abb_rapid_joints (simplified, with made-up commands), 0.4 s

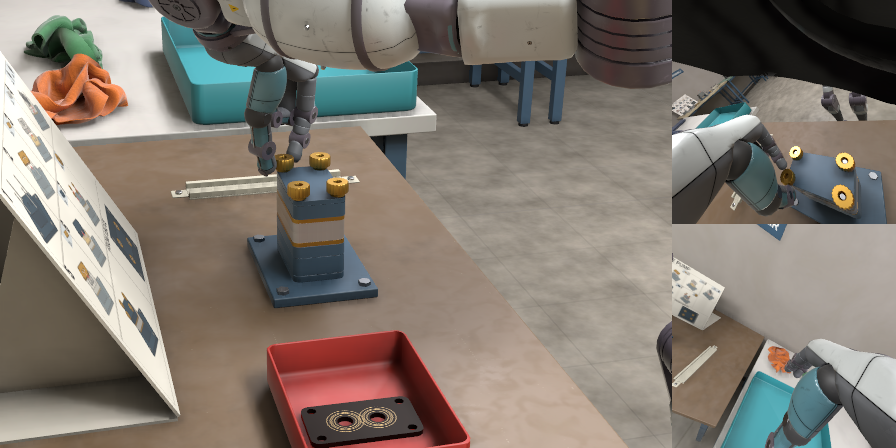R joints 29 106 -4 127 85 -58 42, 545 -430 444, 0 0 -100, 100 0 0, 119, tips 21 -14 152, 30 130 154, 6 130 155. L joints 82 29 -68 67 104 -94 -95, 735 116 134, 0 1 -100, 65 76 0, 15, tips 20 -33 153, 23 -83 154, 9 -54 86. Torso joints 524. Camera 837 1342 585, -12 -91 -40, -99 13 1
T_ROB_R: MoveAbsJ [29.4,106.0,-3.8,127.0,84.6,-58.4,41.6], v10, fine, tool0;
T_ROB_R: g_MoveTo 119.0;
T_ROB_R: Set_thumb [21.3,-13.5,151.9];
T_ROB_R: Set_index [30.0,129.6,153.6];
T_ROB_R: Set_middle [5.7,130.3,154.5];
T_ROB_L: MoveAbsJ [82.3,28.5,-68.2,66.9,103.5,-94.1,-94.8], v10, fine, tool0;
T_ROB_L: g_MoveTo 15.1;
T_ROB_L: Set_thumb [20.3,-32.8,153.3];
T_ROB_L: Set_index [22.8,-82.5,154.4];
T_ROB_L: Set_middle [8.6,-54.0,85.7];
Set_torso [523.6];

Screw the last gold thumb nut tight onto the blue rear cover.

T_ROB_R: MoveAbsJ [29.5,106.0,-3.8,127.0,84.6,-58.4,41.6], v10, fine, tool0;
T_ROB_L: MoveAbsJ [78.1,36.5,-65.4,79.2,99.1,-74.4,-64.4], v150, fine, tool0;
T_ROB_L: g_MoveTo 15.8;
T_ROB_L: Set_thumb [21.3,-32.5,153.4];
T_ROB_L: Set_index [22.7,-82.9,154.4];
T_ROB_L: Set_middle [8.6,-54.3,92.6];
